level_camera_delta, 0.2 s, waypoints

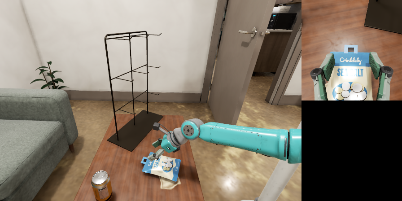R 12 533 515, -64 73 23, 27 -6 96, 68. Camera 628, 0 46 89, 100 0 0

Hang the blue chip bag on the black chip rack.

R493509502492506498500
